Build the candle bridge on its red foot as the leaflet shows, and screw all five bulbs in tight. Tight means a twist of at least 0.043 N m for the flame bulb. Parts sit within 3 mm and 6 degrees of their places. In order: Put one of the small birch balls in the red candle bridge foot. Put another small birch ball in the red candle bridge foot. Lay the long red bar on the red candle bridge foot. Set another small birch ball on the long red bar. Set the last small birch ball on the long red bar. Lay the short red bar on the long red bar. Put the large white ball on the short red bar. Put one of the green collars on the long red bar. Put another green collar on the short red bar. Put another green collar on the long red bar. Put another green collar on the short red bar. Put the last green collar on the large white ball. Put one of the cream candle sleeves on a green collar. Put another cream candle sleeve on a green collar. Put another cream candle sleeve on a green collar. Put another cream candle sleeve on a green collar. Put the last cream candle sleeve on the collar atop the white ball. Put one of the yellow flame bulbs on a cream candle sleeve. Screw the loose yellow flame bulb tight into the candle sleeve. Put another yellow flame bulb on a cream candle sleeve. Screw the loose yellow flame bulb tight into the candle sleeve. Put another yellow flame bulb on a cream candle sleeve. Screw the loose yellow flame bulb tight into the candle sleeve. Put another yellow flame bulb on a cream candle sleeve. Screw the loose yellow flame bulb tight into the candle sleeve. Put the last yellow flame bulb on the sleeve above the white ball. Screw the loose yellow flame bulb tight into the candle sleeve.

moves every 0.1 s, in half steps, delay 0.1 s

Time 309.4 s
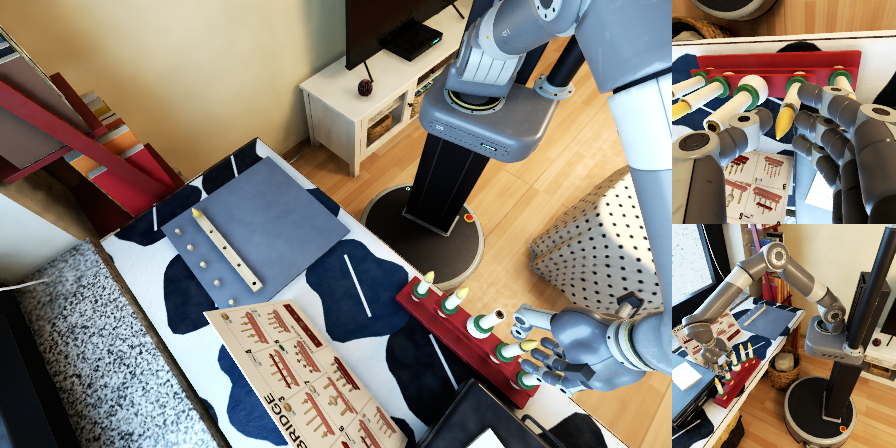C559 R585650275486598514575520437022t500476676i530521678m500521679r470521678e567538348

R499500498514404486500
R498498501514402486500
R500498500514402486500
R502502499516404486500e472516493
R500500500516404486500
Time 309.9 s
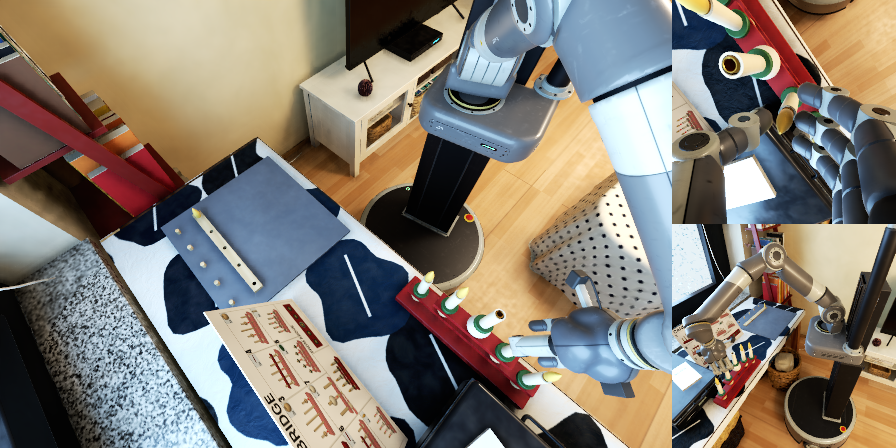C559 R585650274485598515593509535022t500476676i530521678m500521679r470521678e561541347

R498500501513404484500e471518496
R503500501513404484500t500502500i500497500m500496499r500498500e450536491
R500500500514406486500t500505500i500495500m500494499r500495500e433552486
R497500499514408486500i500495500e444550487
R499500498513424489500t500505500i500494500m500495500r500495500
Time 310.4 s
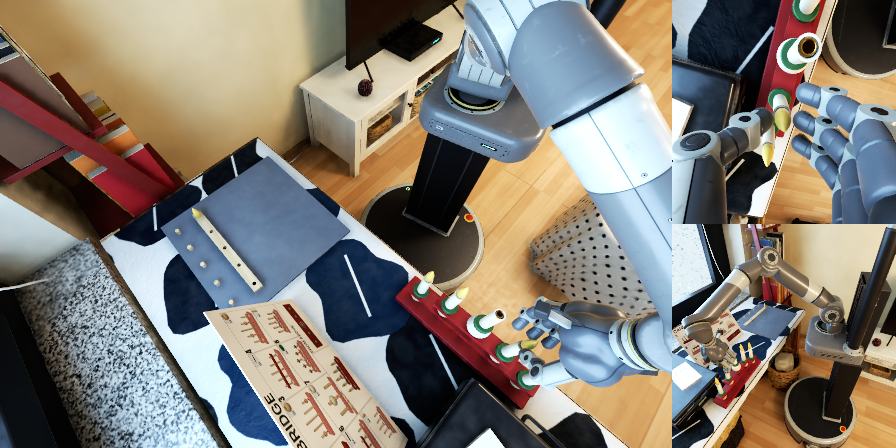C559 R585650274486598515537492592016t500479676i530518678m500518678r470518678e547551345

R502500499506454493500t500500501i500495500m500501500r500495500e490510497
R502500499t500502499i500499499m500498499r500500499
R498500501500504500500t500505498i500500499m500496498r500500499
R500500500497528503500i500500499e516486503
R501500502491564510500t500505498i500499499m500494498r500499500e546460509
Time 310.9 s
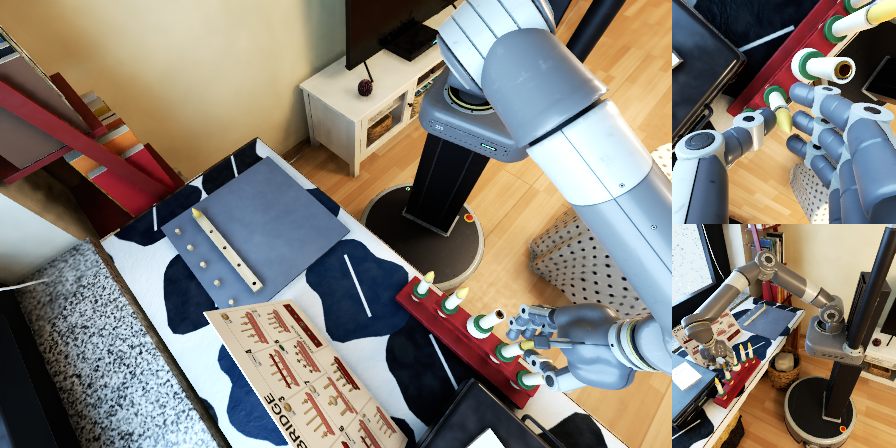C559 R585650274486598515513487598013t500481676i530514677m500518678r470515677e547551345

R501500502487588516500e571444512
R501500502487596516500i500499500m500495499e584444514
R498498501486598514500r500499500e573456514
R498498501484598514500
R498498501485598516500
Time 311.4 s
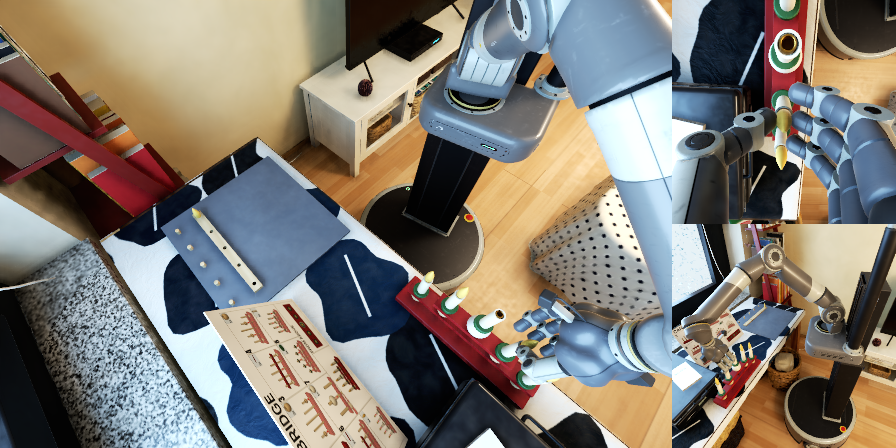C559 R585650274486598515584504555013t500481676i530513677m500517678r470514677e565539348

R500500500485598516500
R500500500484598514500
R499500503486596514500
R499500503487596516500
R500500500487598516500
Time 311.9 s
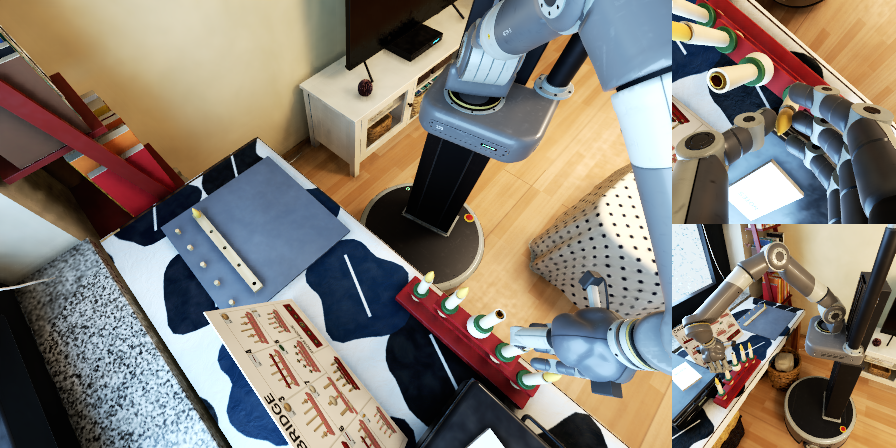C559 R585650274486598515591519464013t500481676i530513677m500518678r470513677e571536349

R500500500485598516500
R501500502485598516500
R501500502486596514500
R498500501486596514500
R500500500487598516500
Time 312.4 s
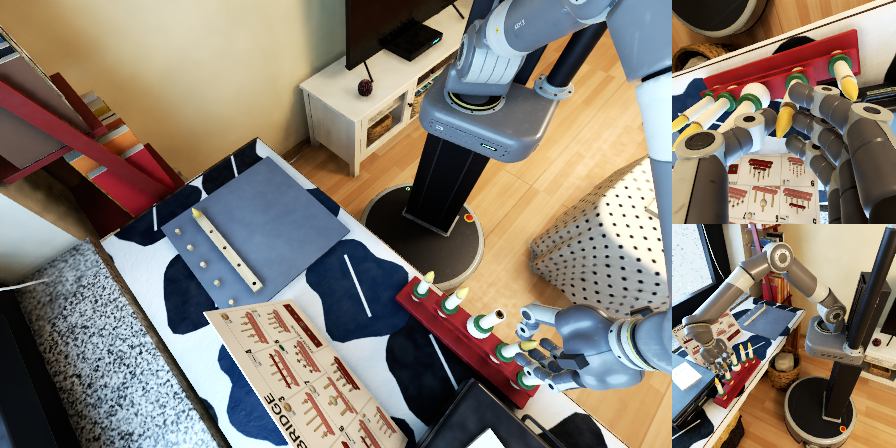C559 R585650274486598515521518404013t500481675i530513677m500518679r470513677e578535349

R500500500485600516500
R500500500485602516500
R500500500485602516500
R500502500485602516500
R500500500485600516500t500503499m500493497e518498502
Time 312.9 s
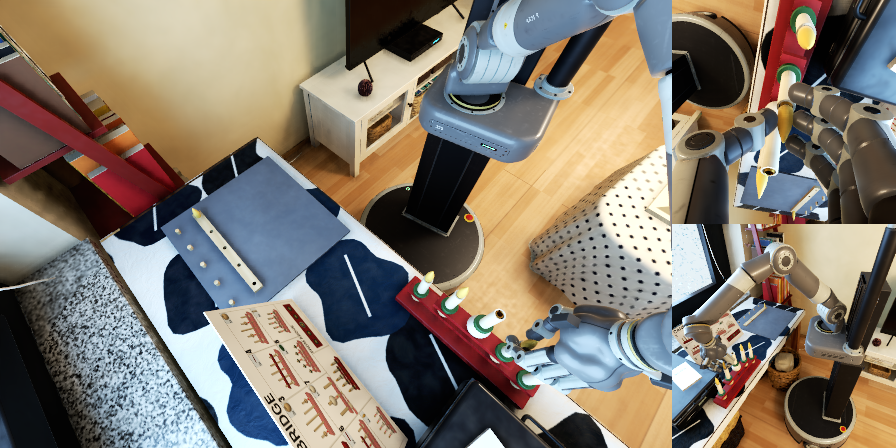C559 R585650274485598515430501429013t500482675i530513677m500518679r470513677e586534350

R498500501485600516500
R498500501484602514500
R500500500485602516500
R498502501485602516500
R498502501485602516500
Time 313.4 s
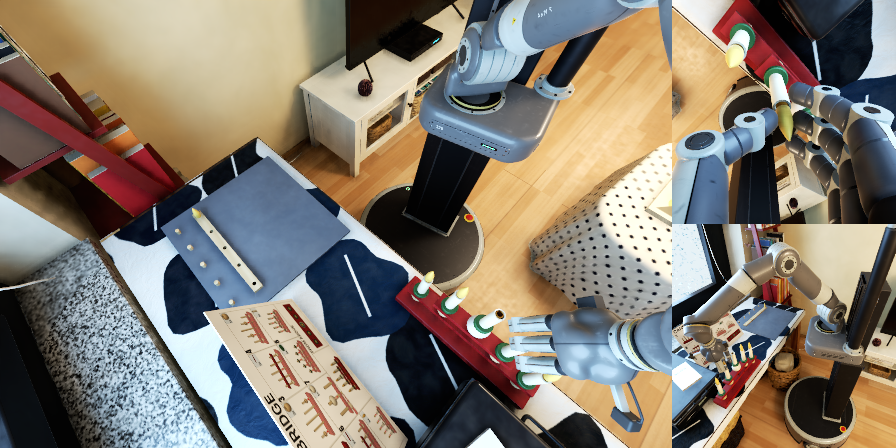C559 R585650274486598515403483520012t500482675i530513677m500518678r470513677e592534350

R498500501485600516500
R498502501485600516500
R498502501485602516500
R498500501485604516500
R500500500487598516500
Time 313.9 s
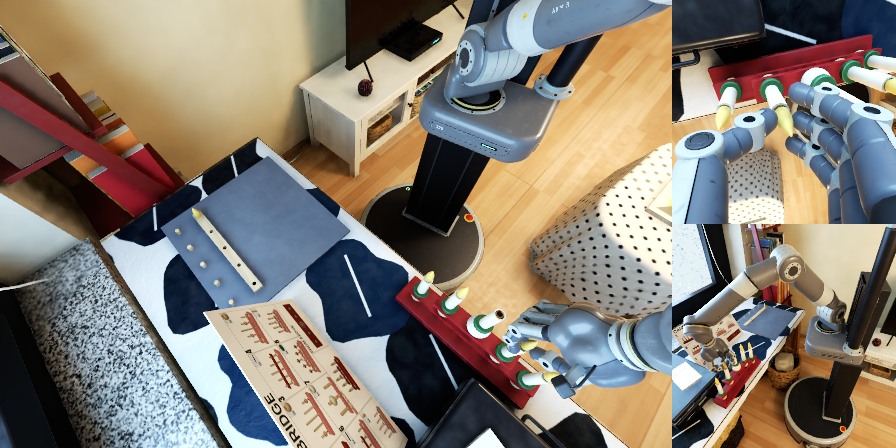C559 R585650274486598514477482596013t500482675i530513677m500518678r470513677e601535351

R500500500491560510500
R500500500497520503500
hold
hold
R500500500502494499500t500502500m500497499
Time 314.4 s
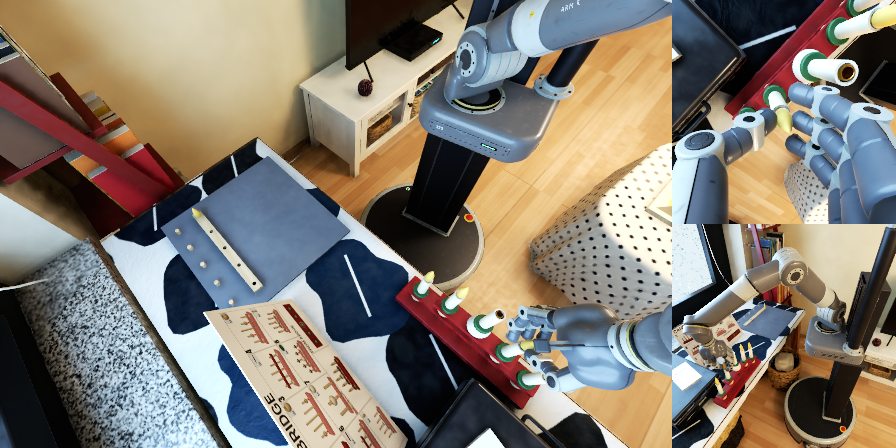C559 R585650274486598515504486599013t500481675i530513677m500517678r470513677e604536351

R500500500503482497500t500499500m500499500
R500500500508446493500t500498500i500502500m500502500r500502500
R499500503512412487500t500497500i500503500m500503500r500503500
R501500502515396484500t500497500i500504500m500503500r500504500
R500500500515394484500
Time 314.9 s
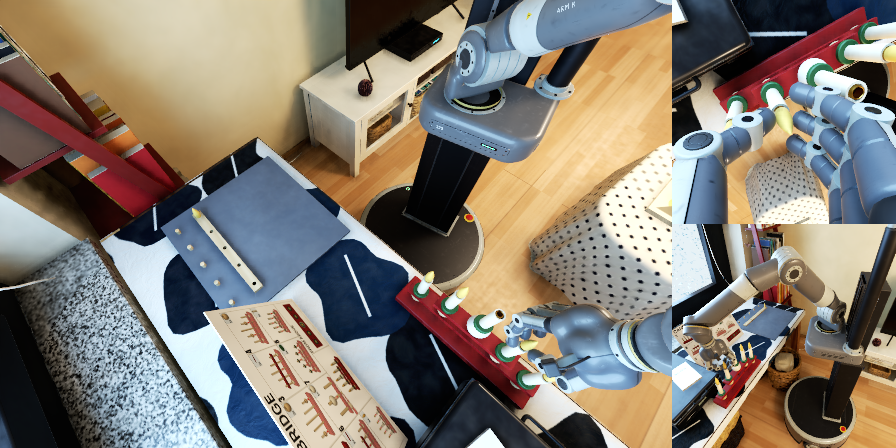C559 R585650274485598515446479582019t500478676i530515677m500520678r470516677e598535351

R500498500515396484500i500504500r500504500
R500498500515398484500i500504501r500504501
R498498501515400484500t500499500i500504501
R498500501515400484500
R500500500513400484500r500501500
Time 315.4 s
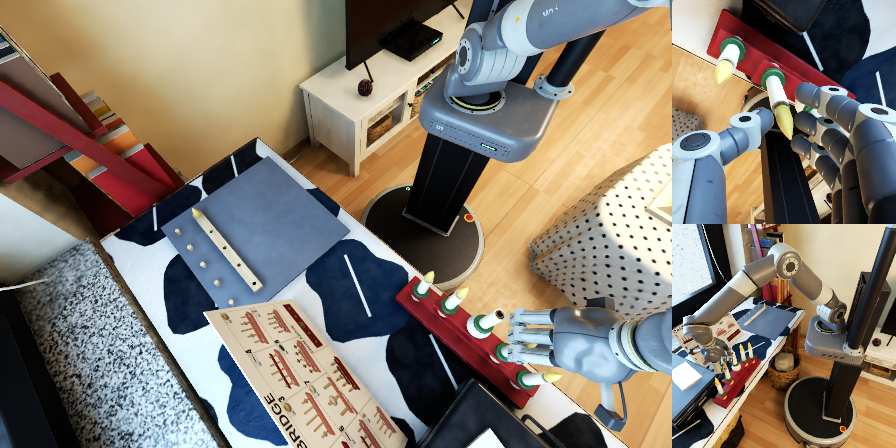C559 R585650274485598515401486497021t500477676i530520678m500521678r470520678e590534350

R500500500513400484500i500501500r500501500
R501500502515400484500e465500498
R499500503515398484500
R498500501515398484500
R500500500516400486500
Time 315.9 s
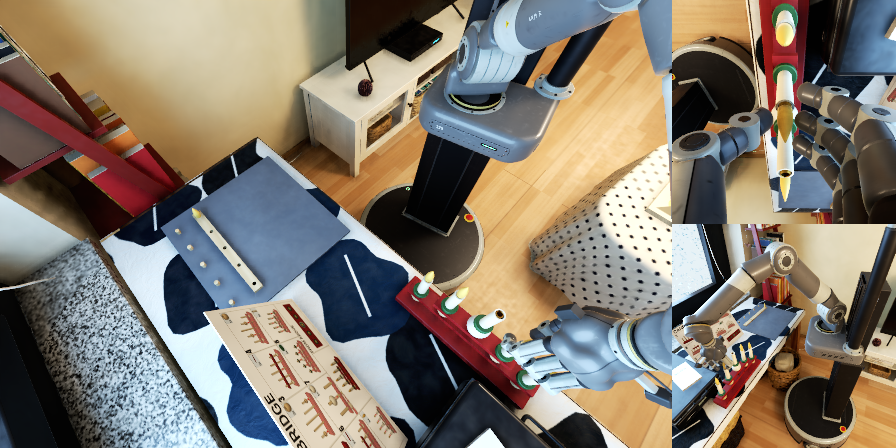C559 R585650274486598515448505415021t500477676i530521678m500521678r470521678e582534350

R500500500516400486500
R500500500515400484500
R498498501515400484500
R498498501513400484500
R500500500513398484500
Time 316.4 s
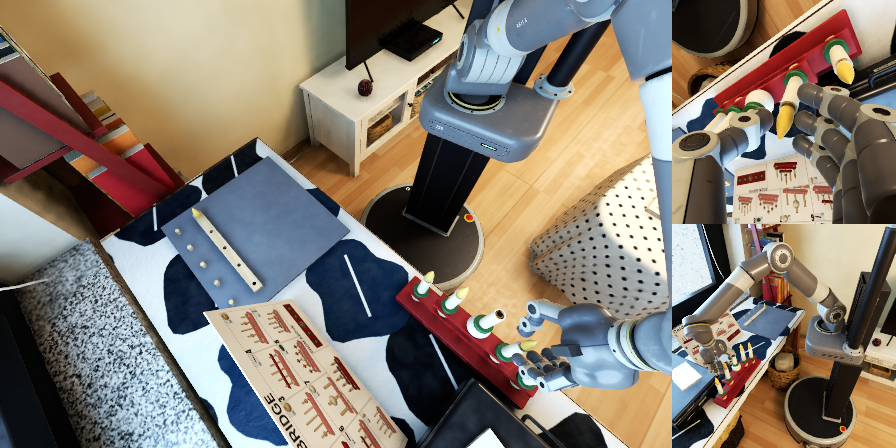C559 R585649274486598515533519407021t500477676i530521678m500521678r470521678e575535349

R500500500516400486500
R500500500516402486500
R500502500514404486500
R498500501514404486500
R498498501514404486500
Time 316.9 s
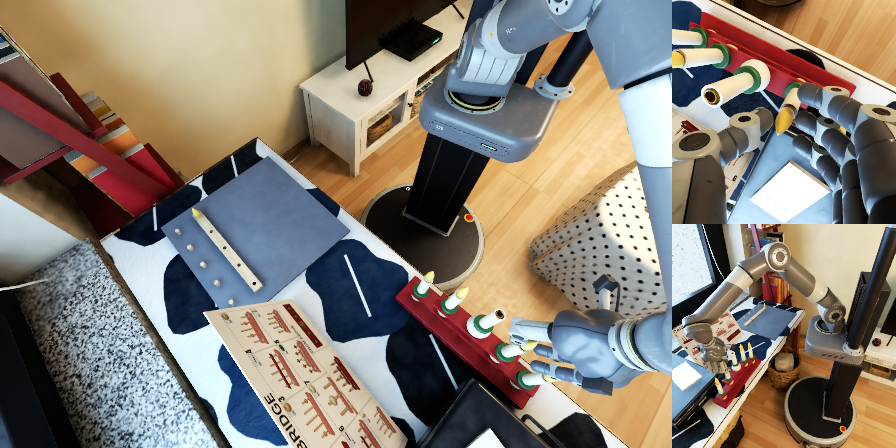C559 R585650274485598515598517486021t500477676i530521678m500521678r470521678e570537348

R500500500515404484500
R500500500515404484500
R499500498514404486500e475512496
R502500499514404486500
R500500500514402486500t500504500i500495500m500494500r500495500e471516496
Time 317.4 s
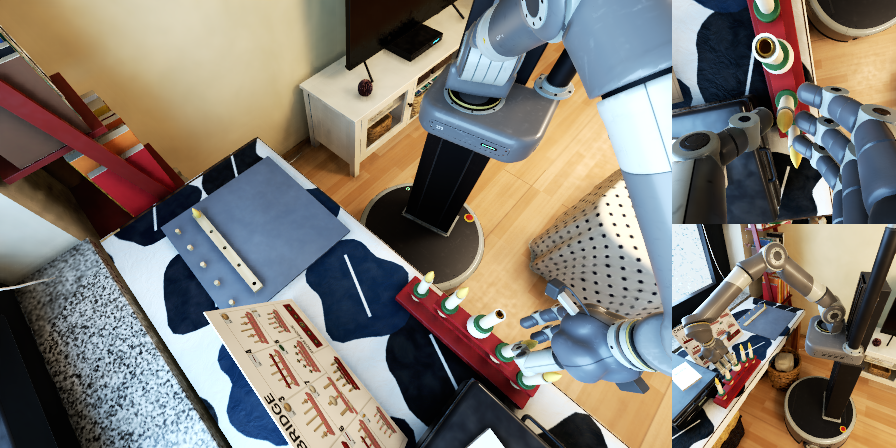C559 R585649274485598515576502565021t500477676i530521678m500521678r470521678e563540348

R501500502515400484500e443532491
R500500500513406484500t500504500i500495500m500494500r500495500e428546488
R497500499509438490500t500499500i500495500m500495499r500495500e447538490
R500500500505472496500t500501500i500500499m500498499r500500499
R502500499500496500500t500504498i500500499m500496498r500500499e492508496
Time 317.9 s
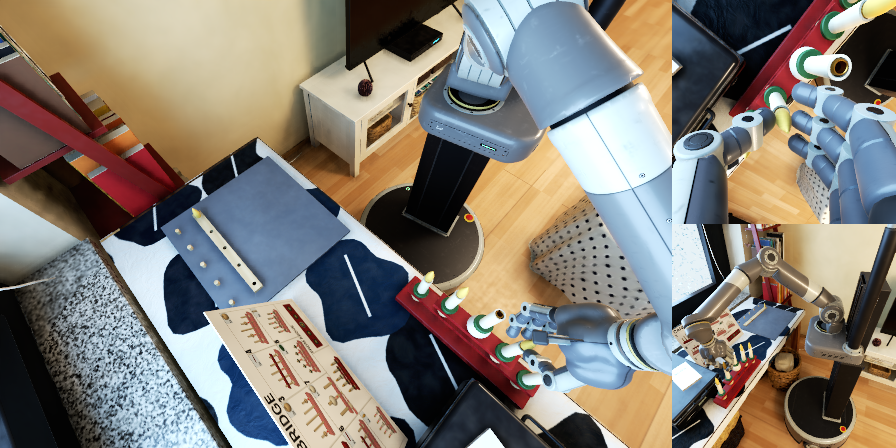C559 R585649274486598515509486599015t500479676i530515678m500517679r470515678e551547346

R500500500497516503500t500506498i500500499r500500499
R500500500492548507500m500495498r500499500
R500500500490578512500t500504499e536474506
R501500502488592513500e570454510
R500498500484596514500e566458512
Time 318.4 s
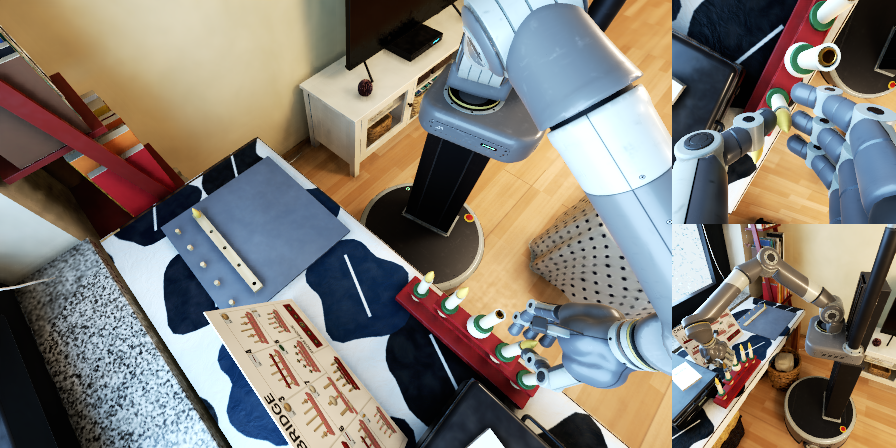C559 R585650274485598515550494587013t500481675i530515677m500517678r470515677e558543347

R498498501484598514500i500499500
R498500501486598514500
R500500500487598516500
R500500500485598516500
R498500501485598516500
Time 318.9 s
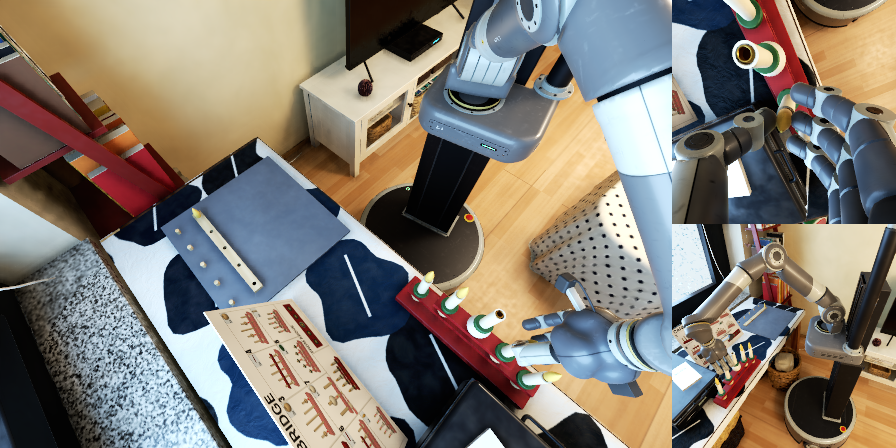C559 R585650274485598515599515501013t500480676i530514677m500517678r470514677e566538348

R498500501486596514500t500505498r500499500
R498502501486596514500
R498502501487598516500
R498500501487598516500
R499500503485598516500t500504499
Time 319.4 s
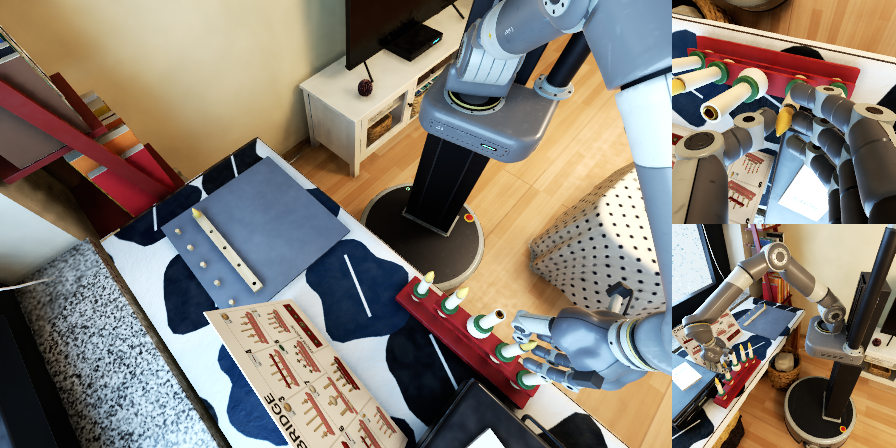C559 R585650274486598515563521425013t500481675i530514677m500517678r470514677e573536349

R499500503485598516500
R500502500486596514500e515496501
R500502500486596514500m500493498
R501502502487598516500
R501500502487598516500
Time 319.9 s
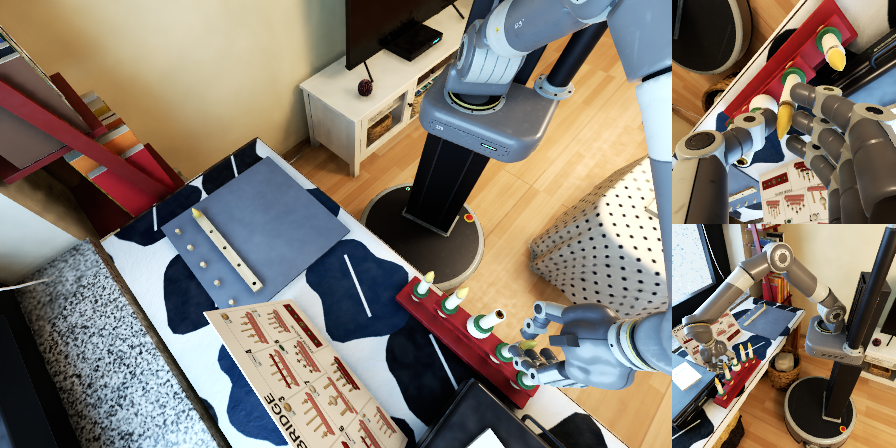C559 R585650274486598515473511404013t500482675i530514677m500518678r470514677e579535349

R500500500485600516500
R500500500485602516500i500499500
R500500500484600514500
R500500500484600514500
R498500501485602516500
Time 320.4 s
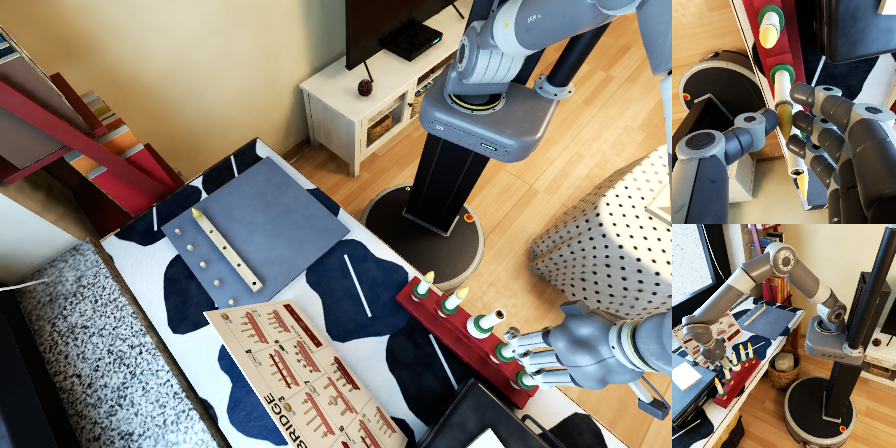C559 R585650274486598515406491468012t500482675i530513677m500518679r470514677e586534350

R498502501485602516500
R500502500485602516500e522502501
R498502501485602516500
R498502501485602516500
R498500501487602516500
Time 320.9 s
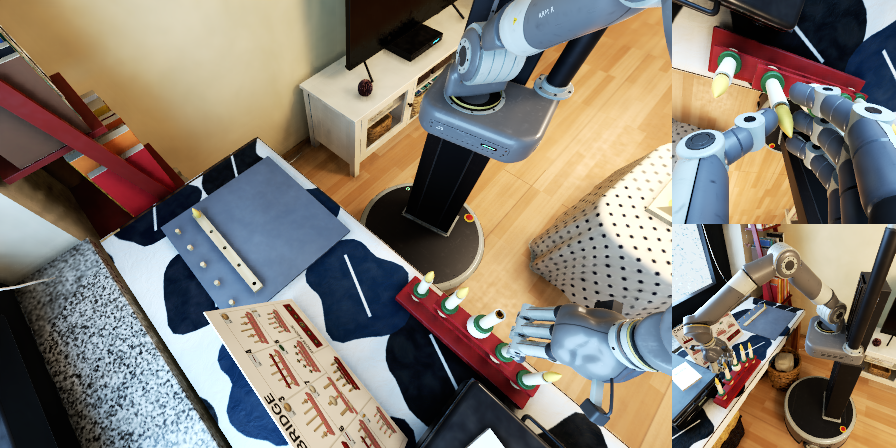C559 R585650274486598514425480563012t500482675i530513677m500518679r470514677e593534351

R498502501487600516500
R498502501485602516500
R500500500486586514500
R500500500494544507500
R498500501499512503500
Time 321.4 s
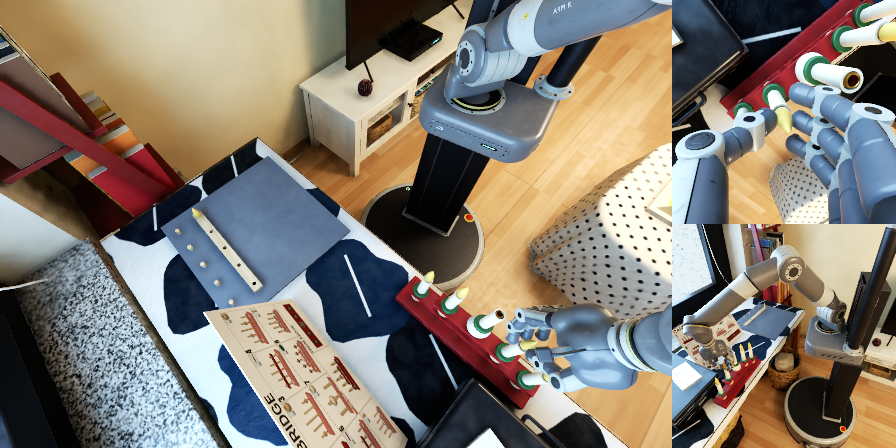C559 R585650274486598514502486599012t500481675i530513677m500517679r470514677e600535351

hold
hold
R500500500502492499500t500502499m500496499
R500500500503480497500t500501500m500499500
R500500500507448491500t500499500i500501500m500501500r500501500
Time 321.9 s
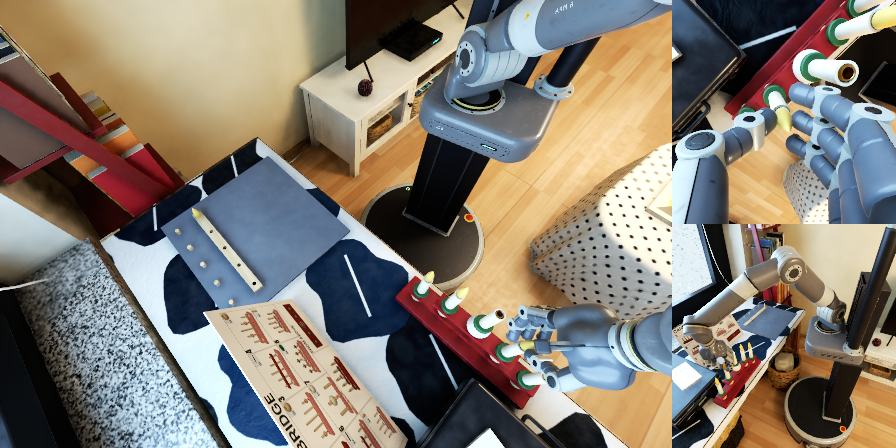C559 R585650274485598515500485599013t500481675i530513677m500517679r470514677e600535351

R501500502512412487500t500497500i500503500m500503500r500503500
R498500501516398486500t500496500i500505500m500504500r500505500
R501500502515398484500i500504500r500504500
R500500500515400484500
R500498500513400484500i500503501r500503501
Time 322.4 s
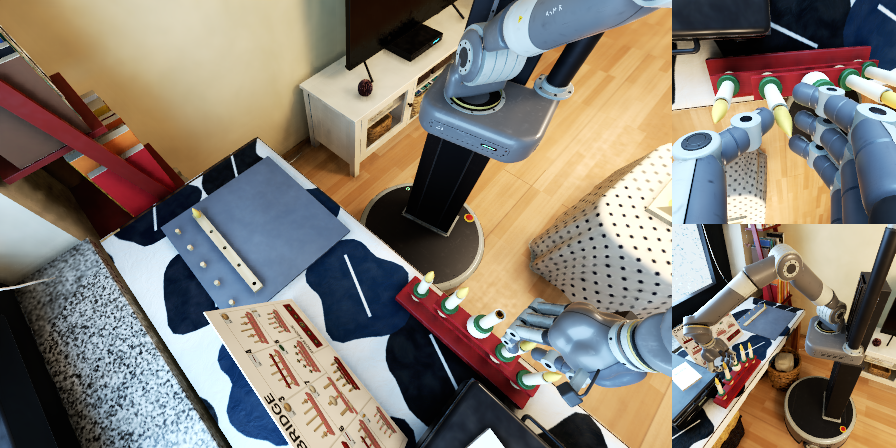C559 R585650274485598515419479554021t500477676i530518677m500522679r470518677e592534350

R500498500513400484500i500503501m500500499e465496498
R501500502515398484500
R499500503515400484500r500502500
R500500500515400484500i500501500
R500500500515400484500
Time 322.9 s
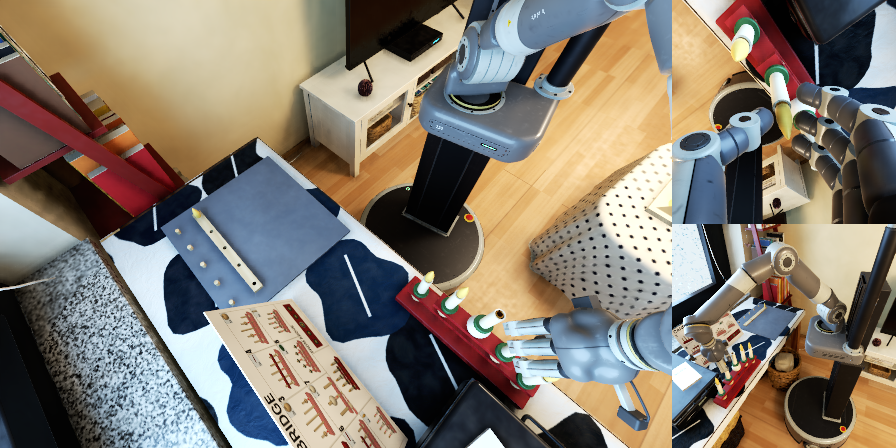C559 R585650274486598515409493460021t500477676i530520678m500522678r470521678e584534350

R500500500516400486500
R498500501514400486500
R501498502513400484500
R499498503515398484500
R498500501515398484500
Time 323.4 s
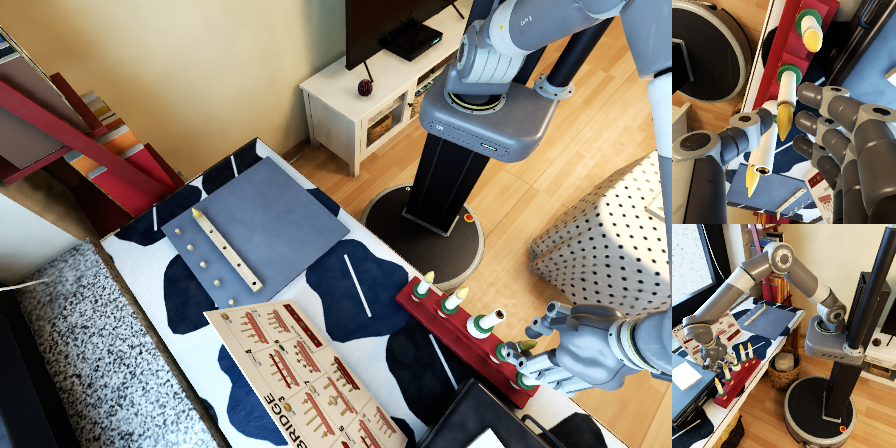C559 R585649275485598514482512402021t500477676i530521678m500522678r470522678e577535350

R499502498515400484500
R500500500516400486500
R498500501514402486500
R500500500514404486500e471510498
R498500501516404486500
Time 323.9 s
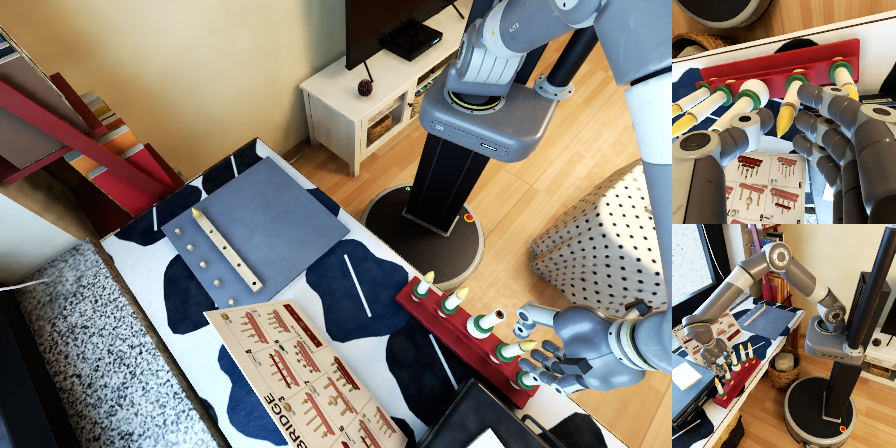C559 R585650274485598514571521432021t500477676i530521678m500522678r470522678e571537349

R498500501516404486500
R500500500513404484500
R502500499513404484500
R499500498514404486500
R500500500514404486500
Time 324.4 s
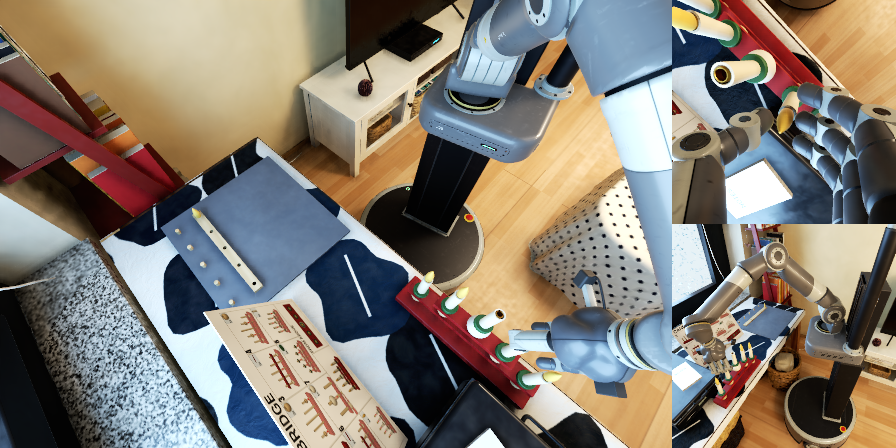C559 R585650274486598515599513511021t500477676i530521678m500522678r470522678e565539348

R500498500514404486500
R500500500514404486500e475514494
R500502500516402486500t500504500i500497500m500496500r500496500e450530491
R500500500515400484500t500505500i500496500m500495500e427548486
R500500500515404484500m500495500r500496500e420560487
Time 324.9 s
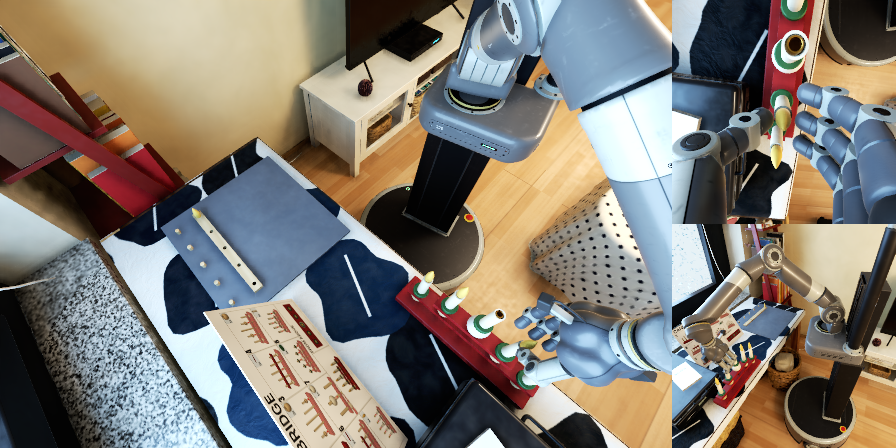C559 R585650274485598515549494587018t500478676i530520678m500520678r470520678e553546346

R500500500509432490500t500499500i500496500m500495500r500495500e447546490
R500500500505466496500t500499500i500496500m500499500
R503500501502492499500i500496500r500496500
R500500500498510501500t500503499i500501500m500498499r500501500
R500500500494542507500t500506498i500500499m500496498r500500499e525478504
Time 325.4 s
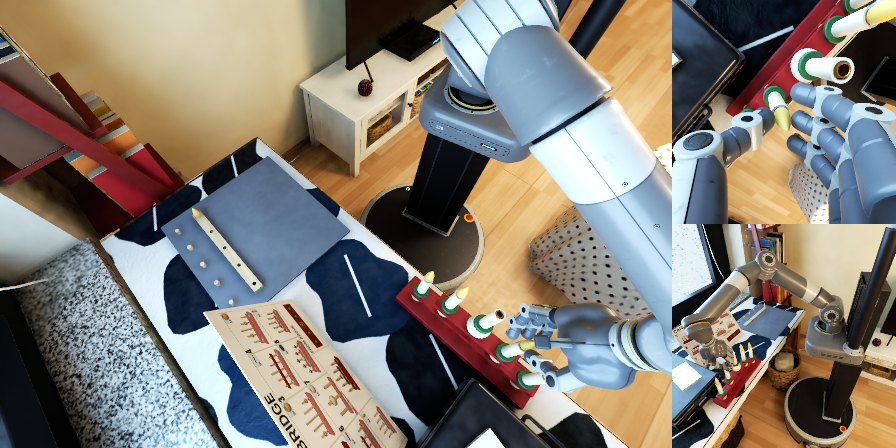C559 R585649274486598515510487599015t500479676i530514678m500517678r470514678e547551345

R500500500490578512500t500507498m500496499r500500499e557454509
R502500499487596516500e577444512
R500500500485602516500e585446516
R498498501484602514500e576458515
R500498500484600514500m500495498r500499500
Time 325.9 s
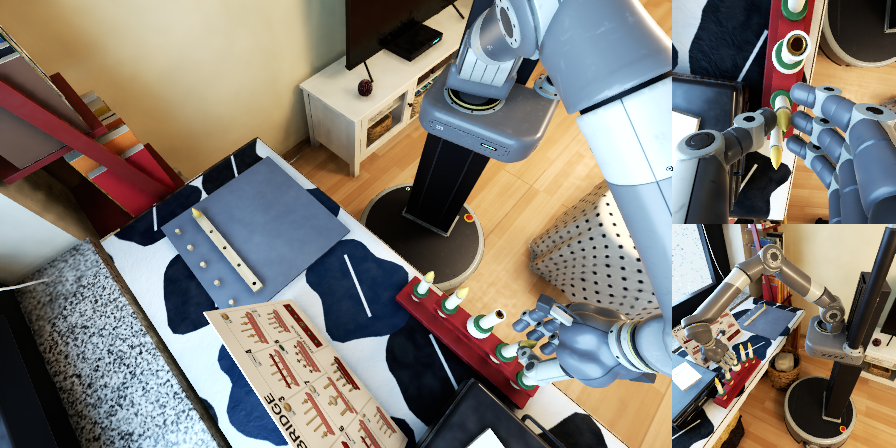C559 R585650274486598515584504554013t500481676i530514677m500517678r470514677e566539348

R500498500485598516500
R498498501485598516500
R500500500485598516500
R501500502486598514500
R500500500486598514500
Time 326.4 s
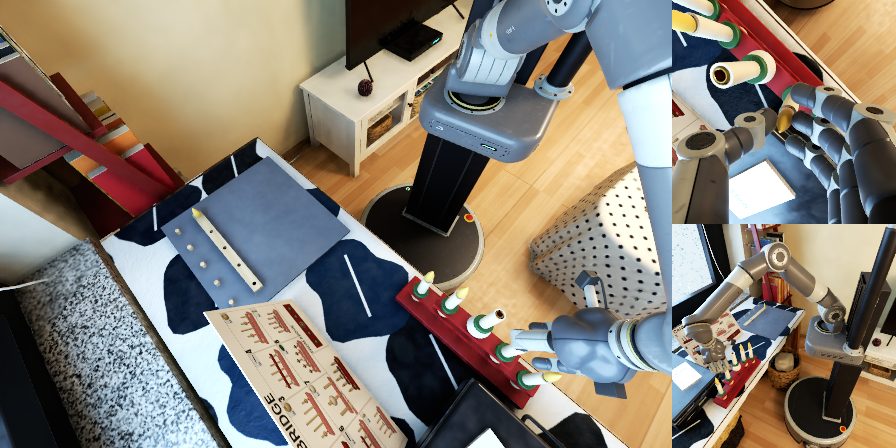C559 R585650274485598515594518471013t500482676i530514677m500518678r470513677e573536349

R500500500485598516500
R500500500485598516500
R501500502486598514500
R501500502486598514500
R500500500485598516500
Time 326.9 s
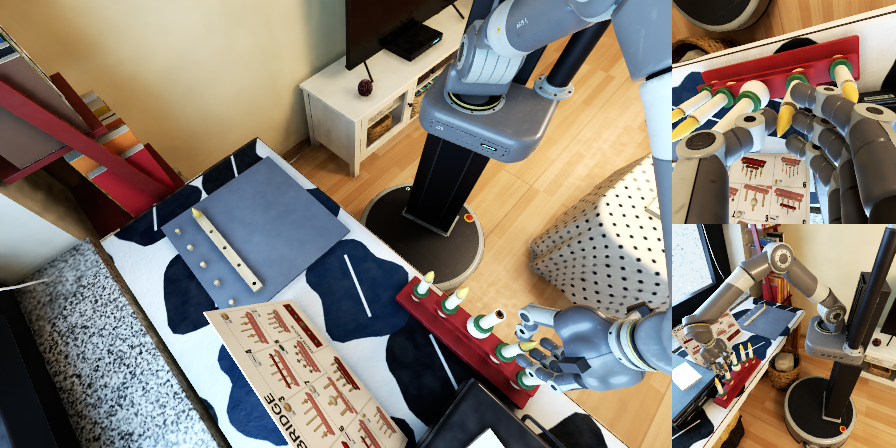C559 R585650274486598515518517403013t500482675i530514677m500518678r470513677e579535350

R500500500486588514500
R501500502492552507500
hold
R498500501500502500500
hold
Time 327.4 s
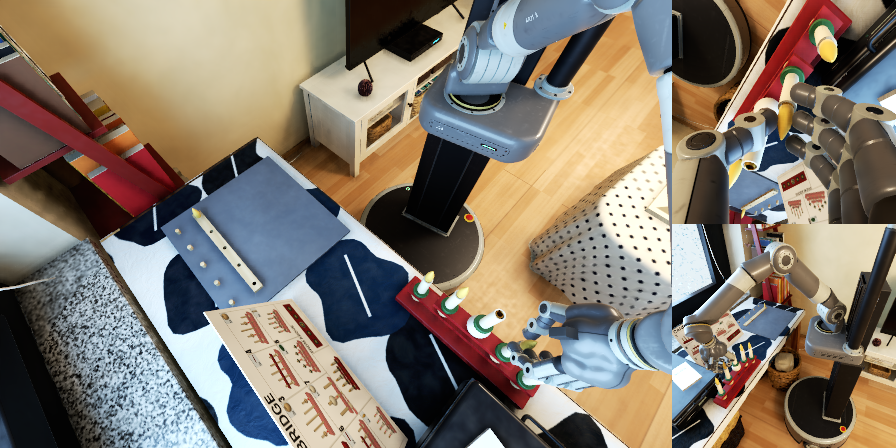C559 R585650274486598515476511404013t500482675i530514677m500518678r470513677e583534350

Rt500506498i500498500m500492498r500499500
R499500503t500512496i500495499m500489497r500496499
R500500504t500516493i500493498m500487496r500493498
R500500504501502502500m500486495
R500500504501508502500t500515493i500495498m500483494r500495498
R501500502497522503500i500497499
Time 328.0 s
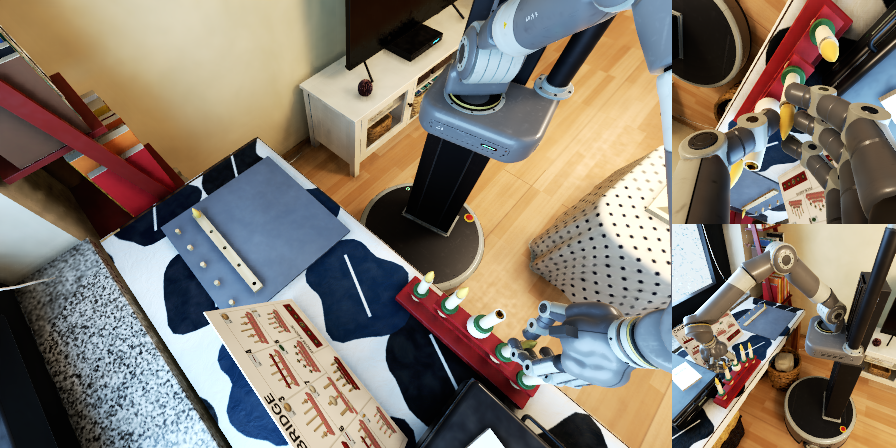C559 R585650275485598515474510404011t500485675i530508675m500519679r470507675e583534350

R501500502496538506500
R501500502492554507500m500482494
R500500500491566510500
R500500500490572512500
R502500499490574512500
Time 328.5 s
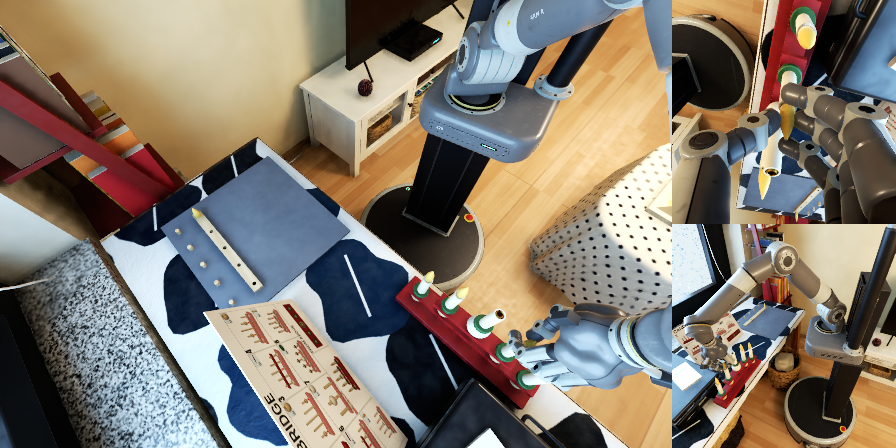C559 R585650275485598515433501426010t500486674i530506674m500519679r470505674e587534351

R503500497489574510500
R502500495488568509500
R500500496494540507500t500513495m500481493
hold
hold
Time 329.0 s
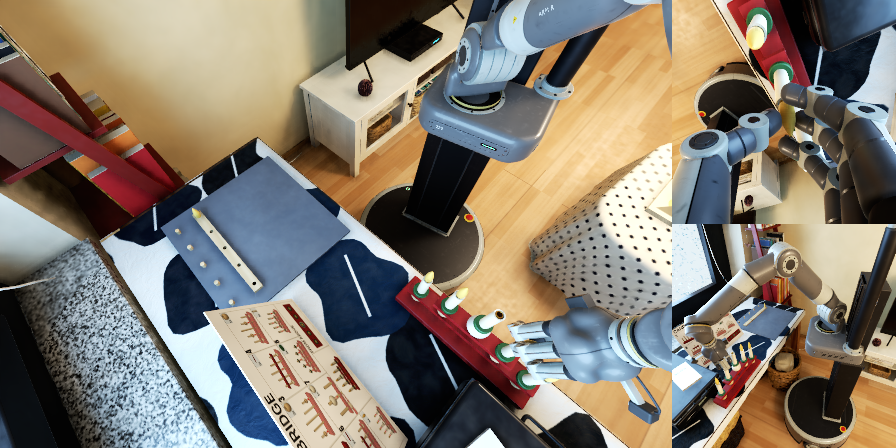C559 R586650275485598515405490471009t500487674i530505674m500519679r470505674e591534351

R500500496497500499500t500511495
Rt500505498m500491497
R500500494500502500500t500499500m500500501
Rt500498500i500502500m500502500r500502500
Rt500498499i500503500m500503499r500503500
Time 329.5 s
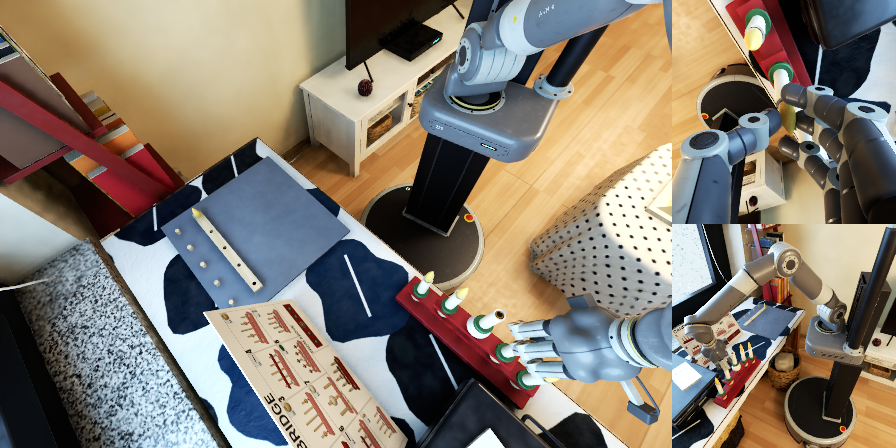C559 R586649275486598515404490473013t500484675i530506674m500521680r470505674e591534351

Rt500497499i500505500m500504499r500505500
Rt500491500i500512502m500507499r500513502
Rt500488501i500514503m500504499r500514503
Rt500491502i500512503m500501500r500512503
R498490501t500496501i500508502m500499500r500507502
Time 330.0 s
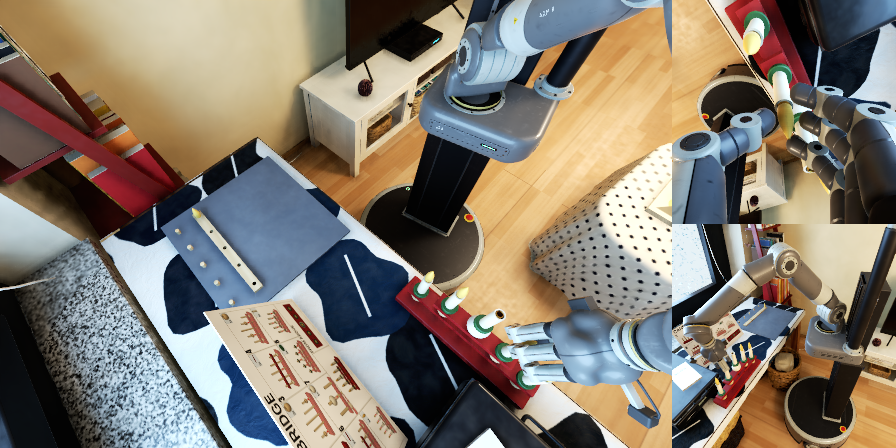C559 R586650274486598515404490473028t500475675i530519676m500527678r470519676e591534350

R491446505497506499500r500504501
R481402511495512498500
R456392525493514498500r500502500
R431410538495514498500
R409446548497512497500
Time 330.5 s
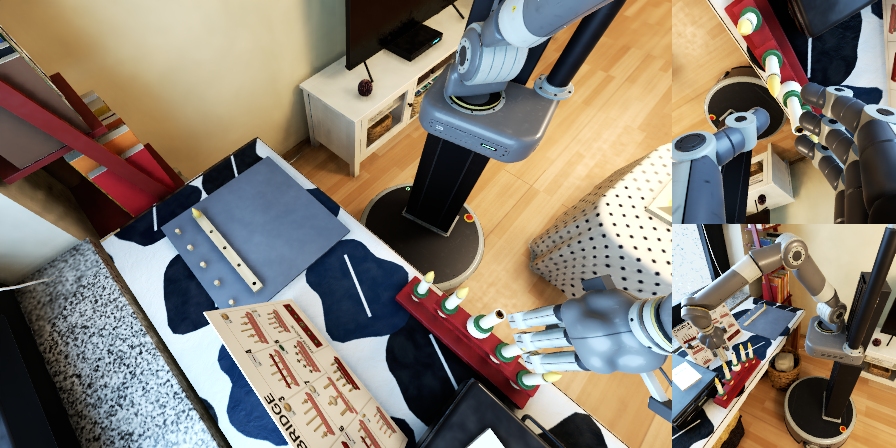C559 R578630278488599512402490481029t500473676i530524678m500526679r470524678e587523363

R395480556495512498500
R390508560495514498500
R391522557495514498500
R391528557495514498500
R392530559495514498500
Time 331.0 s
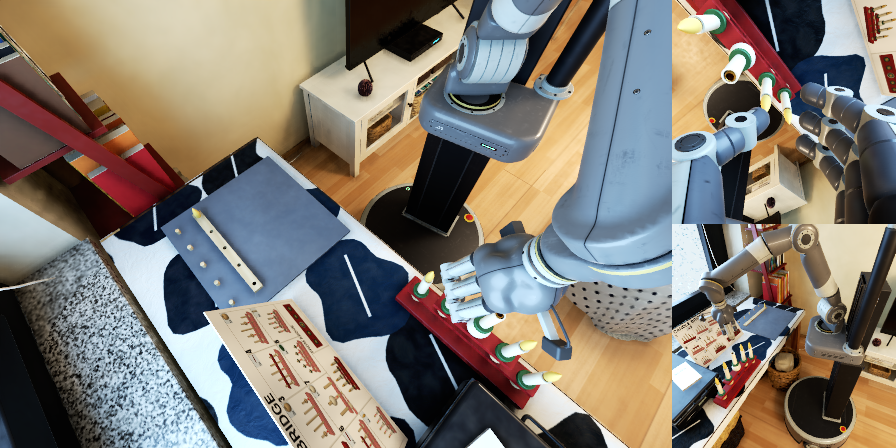C559 R550629293492599507400492494029t500473676i530524678m500526679r470525678e577517375

R392530559496512500500
R393532556494512500500
R393530556494514500500
R392530559494514500500
R392530559494514500500
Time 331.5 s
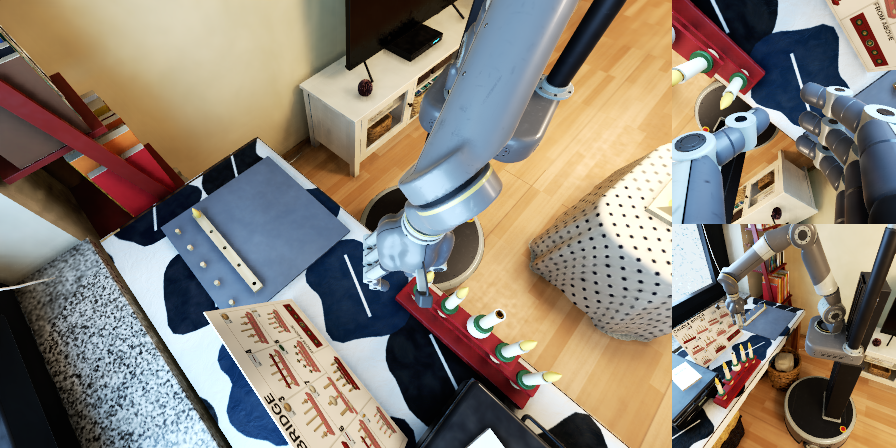C559 R520637309494600503400494507029t500473676i530524678m500526679r470525678e567516378

R394530558494512500500
R394530558494512500500
R392530559494514500500
R391532557492514501500
R393532556492514501500
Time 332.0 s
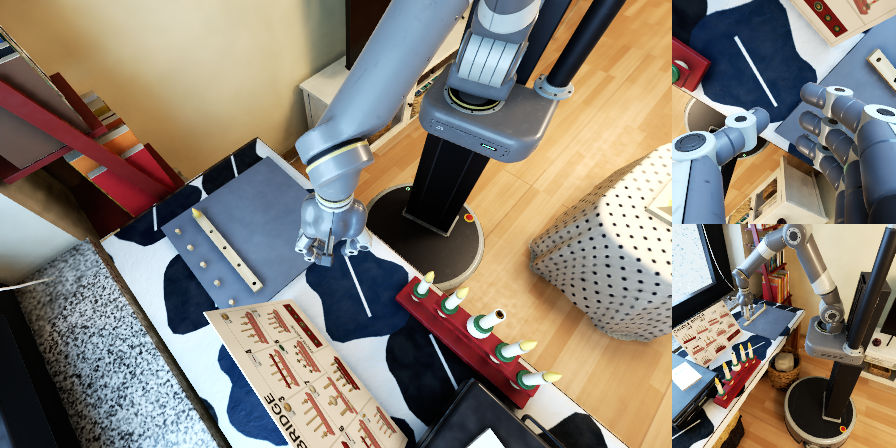C559 R489646325495600498402496520029t500473676i530524678m500526679r470525678e553520378

R393530556492514503500
R394530558494514502500
R394530558494512500500
R393530556492512503500
R392530559492514503500
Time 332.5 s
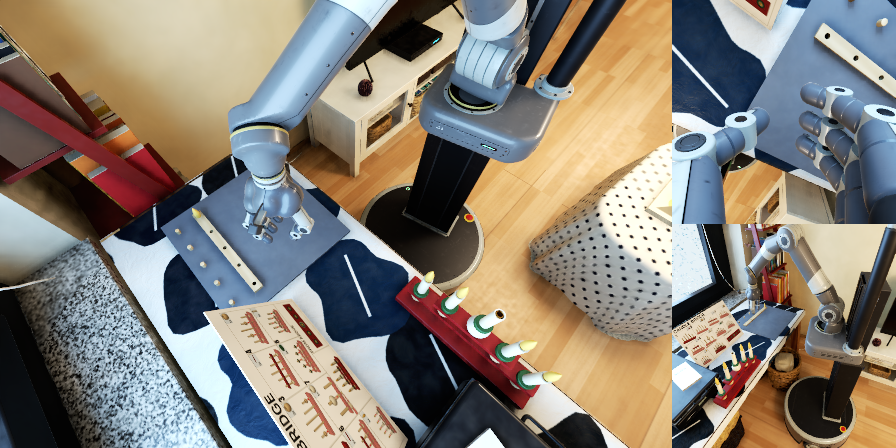C559 R459655341495600492406497533029t500473676i530524678m500526679r470525678e535529379

R394530558492514503500
R393530556492514503500
R393530556492514503500
R393532556493514505500e429556533
R393532556493514505500
